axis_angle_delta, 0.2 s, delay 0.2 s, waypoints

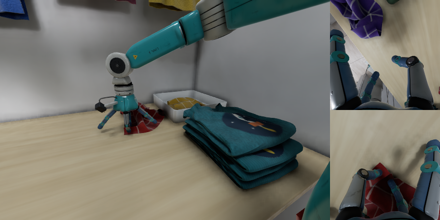R 525 -203 812, 1 0 -100, 88 -47 1, 22, tips 0 -17 122, 96 0 108, 0 18 123, -96 0 108. L 433 301 971, 0 0 -100, 100 0 0, 43, tips 0 29 123, 96 0 108, 0 -28 124, -95 0 110. Base. Head -40 22. Camera 148 -60 1034, 71 -60 -37, -64 -77 0

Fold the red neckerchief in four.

right position: 0.0 0.0 -0.2; rotation: -0.15 0.19 -0.97 0.8; gripper: 1.1; thumb: 0.0 0.5 0.1; index: 0.0 0.0 0.0; middle: 0.0 -0.6 0.0; ring: 0.0 0.0 0.0
left position: 0.1 0.0 0.0; gripper: 4.4; thumb: 0.0 0.0 0.0; index: 0.0 0.0 0.1; middle: 0.0 0.0 0.0; ring: -0.1 0.0 -0.1
base: 0.0 0.0 0.0
